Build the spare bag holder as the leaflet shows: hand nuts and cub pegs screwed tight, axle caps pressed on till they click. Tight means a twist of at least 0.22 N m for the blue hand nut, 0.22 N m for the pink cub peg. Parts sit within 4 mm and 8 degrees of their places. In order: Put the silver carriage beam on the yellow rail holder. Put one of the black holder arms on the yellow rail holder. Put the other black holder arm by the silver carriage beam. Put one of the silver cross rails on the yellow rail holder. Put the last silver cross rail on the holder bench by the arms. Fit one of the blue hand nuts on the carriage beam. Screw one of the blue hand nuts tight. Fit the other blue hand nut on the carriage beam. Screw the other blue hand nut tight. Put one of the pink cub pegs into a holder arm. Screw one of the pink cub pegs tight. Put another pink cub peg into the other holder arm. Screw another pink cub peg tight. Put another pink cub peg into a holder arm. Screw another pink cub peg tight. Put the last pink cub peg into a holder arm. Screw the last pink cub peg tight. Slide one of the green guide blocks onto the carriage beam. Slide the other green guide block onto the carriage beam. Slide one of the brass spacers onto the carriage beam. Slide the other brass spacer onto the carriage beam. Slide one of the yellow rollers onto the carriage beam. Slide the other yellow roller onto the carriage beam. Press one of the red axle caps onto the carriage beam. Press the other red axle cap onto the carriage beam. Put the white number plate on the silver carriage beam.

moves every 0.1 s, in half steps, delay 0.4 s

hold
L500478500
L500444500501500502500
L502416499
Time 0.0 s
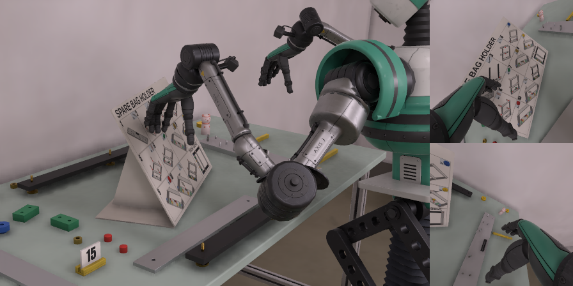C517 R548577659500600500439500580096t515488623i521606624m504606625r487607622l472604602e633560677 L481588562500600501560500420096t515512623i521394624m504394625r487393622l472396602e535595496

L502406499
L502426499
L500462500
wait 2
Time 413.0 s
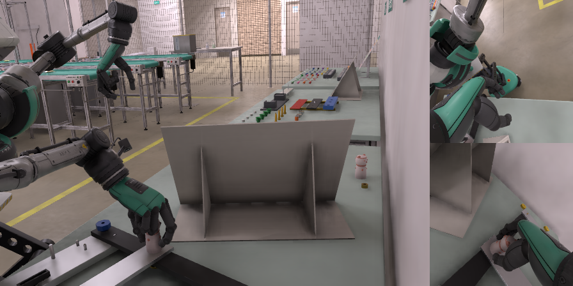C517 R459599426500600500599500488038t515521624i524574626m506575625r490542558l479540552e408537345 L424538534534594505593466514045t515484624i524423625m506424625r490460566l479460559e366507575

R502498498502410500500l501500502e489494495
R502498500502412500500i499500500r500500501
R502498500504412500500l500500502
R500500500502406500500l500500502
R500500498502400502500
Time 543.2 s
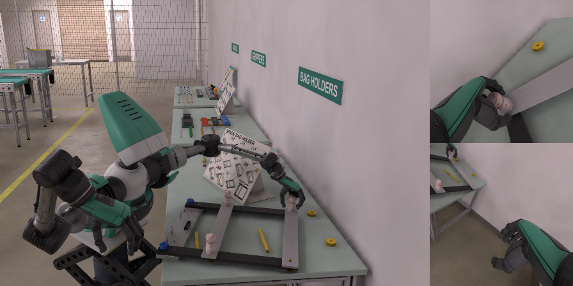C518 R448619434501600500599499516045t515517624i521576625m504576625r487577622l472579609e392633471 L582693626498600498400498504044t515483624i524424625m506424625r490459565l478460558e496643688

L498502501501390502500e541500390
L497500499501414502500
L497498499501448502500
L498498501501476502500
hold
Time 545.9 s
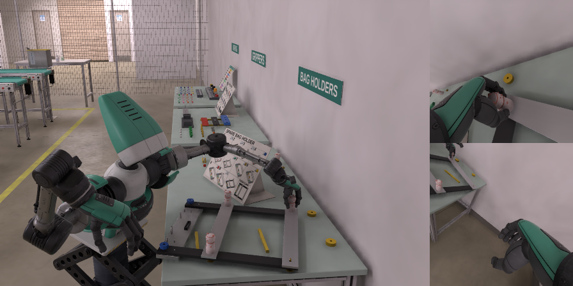C518 R447619434501600500599499517045t515517624i521576625m504576625r487577622l472579609e392633471 L582693626498600499410498456023t515472624i524434625m506435625r490460558l479460553e501640679

L497500499497598499500t501480494i499510497m500509497
L499500498498598501500t501478493i498511497m500510496
L499500498498600501500t501477493i498512497m500512496
L499500498500602500500e543504440
L497500499500604500500
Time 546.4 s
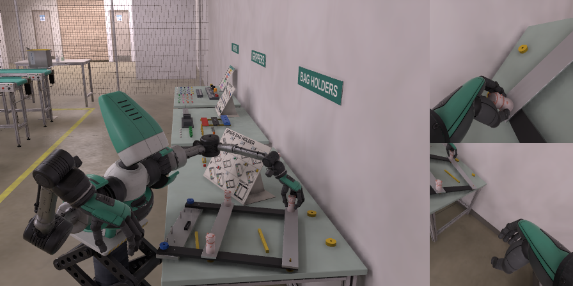C518 R448619434501600500599499517045t515517624i521576625m504576625r487577622l472579609e392633471 L582693626499600500416499554023t516472624i524433625m505434625r490458556l478458551e494645690

L497500499500588500500t501478493m501511496
L497500499498558501500t501480494i499511497m501510496
L497500499500528500500t501481494i499509497
Lt502482495m500509497
Lt502483495i499508498m500508497
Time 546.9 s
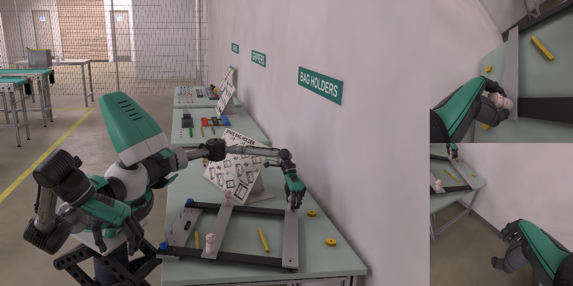C518 R448619434501600500599499516045t515517624i521576625m504576625r487577622l472579609e392633471 L583693626499600499479501598023t515472624i523433625m505435625r490457556l478458551e503646679

Li499507498
hold
Lt501491498i499504499m500504499
L497500499502496499500t500499500i499500500m500501500
Lt500501500i500499500m500499500
L498500501500496500500t500501500i500498500m500498500
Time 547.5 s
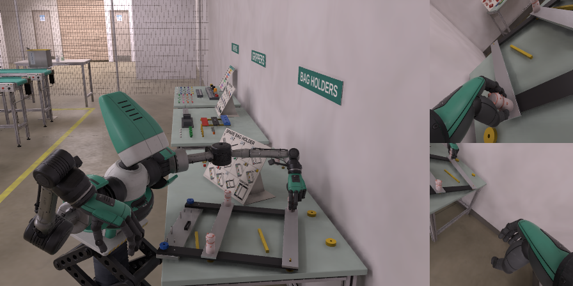C518 R448619434501600500599499517045t515517624i521576625m504576625r487577622l472579609e392633471 L583693626499600498506502600023t514473624i524434625m506435625r490457556l478458551e507647669

L501500502501486502500t501501500i500498500m500497500
L501500502500464500500t501502500i500497500m500497500
L499500503502438499500t501508500i500492500m500492500r500501504l501502502e461490576
L499498503502412499500t501509499m500492500l500501503
L498496501499400498500t501505500r500502507l500502506
L497498499499400498500l500501504
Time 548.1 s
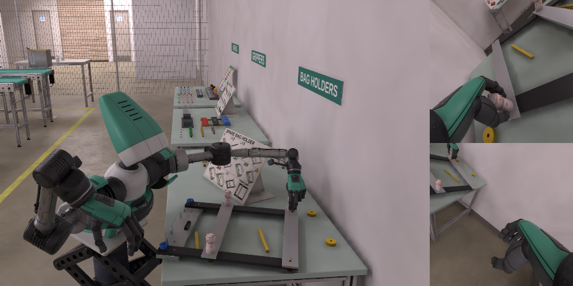C518 R448619434501600500599499516045t515517624i521576625m504576625r487577622l472579609e392633471 L583693626499600498498502600029t513476625i524432625m506432625r490457556l478458551e505647674

L499498498499404498500r499500503
L501498497499406498500t500499500r500500502l500500502e483484519
L500498500499404498500r500500502
L500498500499400498500
L500498500502394499500r500501501l501500501
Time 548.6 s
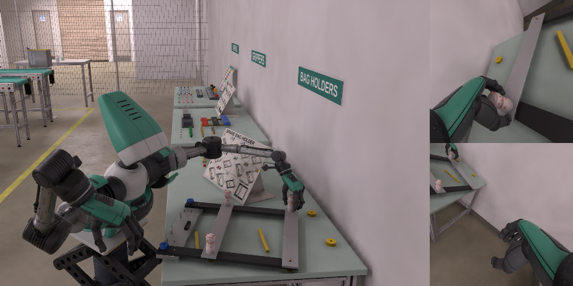C518 R447619434501600500599499517045t515517624i521576625m504576625r487577622l472579609e392633471 L582693627498600500435499576045t515484624i524424625m506424625r490459563l478460556e496645688

L502498499502392499500e535478448
L502500499502390499500r500500501
L500498500502390499500l500500501
L498500501503390501500e546486405
L500500500501390502500
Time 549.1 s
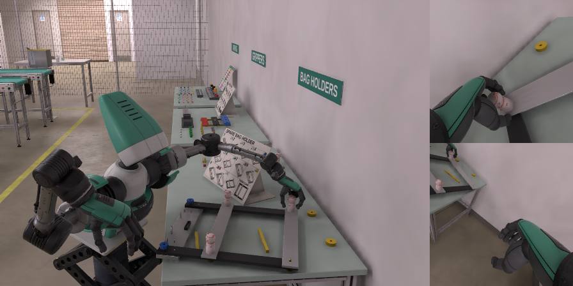C518 R448619434501600500599499516045t515517624i521576625m504576625r487577622l472579609e392633471 L582693627498600498400498500044t515483624i524424625m506424625r490459565l478461559e496642688

L499500498501394502500
L496500497501422502500
L497500499501454502500
L498498501501480502500
hold
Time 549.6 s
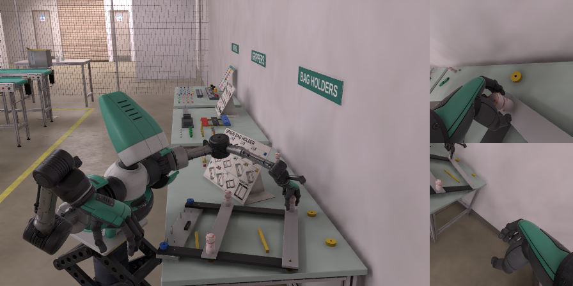C518 R448619434501600500599499516045t515517624i521576625m504576625r487577622l472579609e392633471 L583694627499600498443498418044t515483624i524424625m506424625r490460566l479461560e507638668

hold
hold
Lt500495500i500505500m500505500
Lt500489500i500510500m500511500
Lt500491500i500508500m500509500
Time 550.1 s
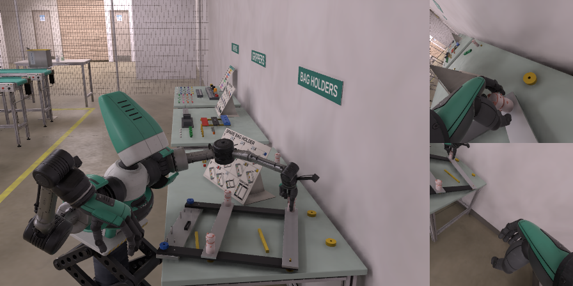C518 R448619434501600500599499517045t515517624i521576625m504576625r487577622l472579609e392633471 L582694626499600498479498402044t515483624i524424625m506424625r490460566l479461560e510640656

Lt501491498i499504499m500504498r500500499l500500499
Lt502479493i499509497m500508496r500500497l500500497
Lt504467487i498516495m500514494
L499498503500510500500t504465485i498517494m500515494r500500497l501499497e496490511
L499498503500530500500t504465485i498518494m499517493r500500497l501499498
L501498502500558500500r500500497l501499498
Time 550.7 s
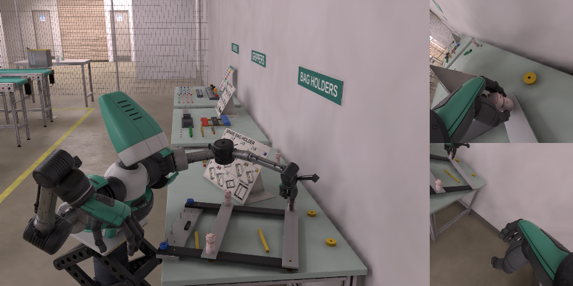C518 R448619434501600500599499516045t515517624i521576625m504576625r487577622l472579609e392633471 L582694626498600498478498402027t515474624i524432625m506433625r490460566l479461560e510640656

L502498504500584500500t503468487i497516495m499516494r500500497l500500498
L502498504500602500500t503471489i497514496m500513495r500500497l500500498e463498599
L499500503499610498500t503473491i498512497m501511496l500500498
L499500503497612499500t502476492i499511497m501509496r500499497l500499498
L500500500498612501500t501478493i499510497m501508497l500499498
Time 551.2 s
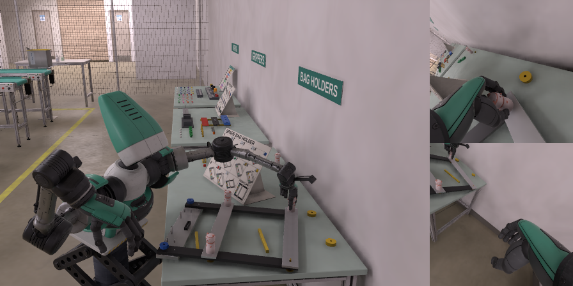C518 R448619434501600500599499517045t515517624i521576625m504576625r487577622l472579609e392633471 L582694626498600499452498412022t515472624i524434624m505435624r490460561l479459555e507638666

L500500500500610500500t500481494m500508497e459516563
L500500500500608500500t500482494i498509497m500507497r499499499
L500500500497606499500t501483495i498508498
L500500500497602499500t501482494i498510497m500508497r499498499
L500498500497598499500t502478493i499511497m500510496
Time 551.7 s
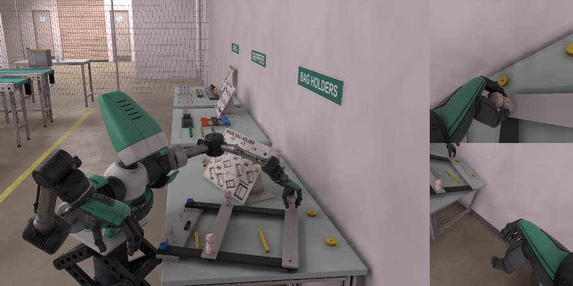C518 R448619434501600500599499517045t515517624i521576625m504576625r487577622l472579609e392633471 L582693627498600499402498478023t516472624i524434625m506435624r490459557l478459552e499641684

L499498498498596501500t501477492i499512496
L499498498498596501500t502476492i498513497m500511496
L499498498498600501500e543504437
L499498498500604500500
L499498498499586498500t502478492
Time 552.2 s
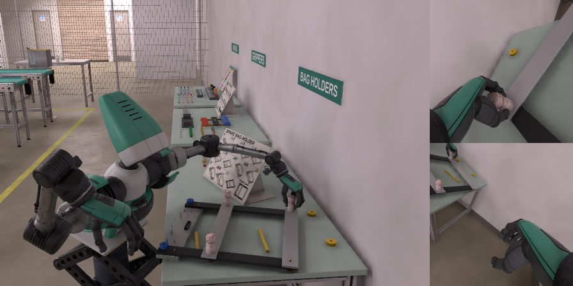C518 R448619434501600500599499517045t515517624i521576625m504576625r487577622l472579609e392633471 L582693627499600500422499563023t515472624i524433625m505434624r490457556l478458551e495644690

L496500497499554498500t502479493i499512496m501510496
L497498499500526500500t501480494i499510497
L497498499t502481494i499509497m501508497
Lt503482495
Li499508498
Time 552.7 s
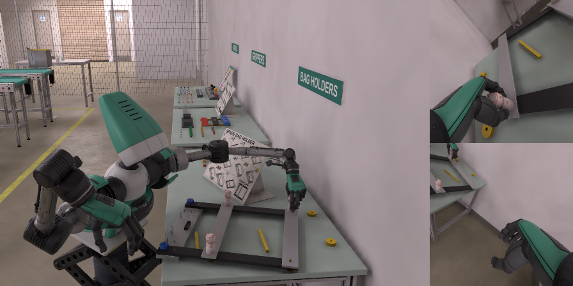C518 R448619434501600500599499516045t515517624i521576625m504576625r487577622l472579609e392633471 L583693626499600498495502600023t515472624i523434625m505434625r490457556l478458551e505646673

Lt503483495i499507498m500507497
L497498499502498499500t501492498i499503499m500503499
L497498499502494499500t500500499i499500500m499500500
Lt500501500i500499500m500499500
L500498500500496500500t501501500i500498500m500498500
L501500502500484500500t501501500i500497500m501497500
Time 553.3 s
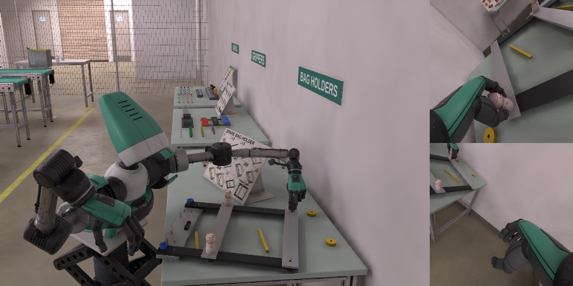C518 R448619434501600500599499517045t515517624i521576625m504576625r487577622l472579609e392633471 L583693626499600498507502600023t513473624i524434625m506434625r490457556l478458551e507647669

L501500502500464500500t501502500i500496500m500496500
L499498503500436500500t501508500i500492500m500492500r500501502l500501503e461490576
L499498503502410499500t501507500r500502506
L496498502500398500500t501505500r500501504l501502506
L497500499499400498500r501503504
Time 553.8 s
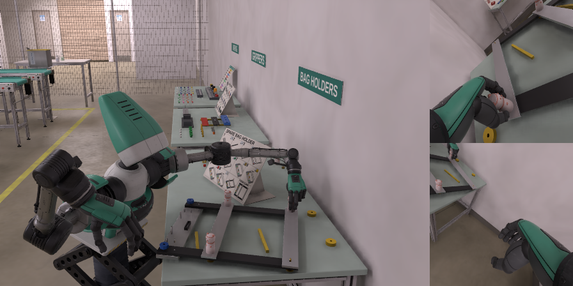C518 R448619434501600500599499516045t515517624i521576625m504576625r487577622l472579609e392633471 L583693626499600498497501600030t513476624i523431625m506432625r490457556l478458551e505647674

L499500498499404498500r500502504l500500503
L501500497499406498500l500500502e487484515
L500498500499404498500r500500502
L500498500499398498500r500499502
L500500500502394499500l501500501
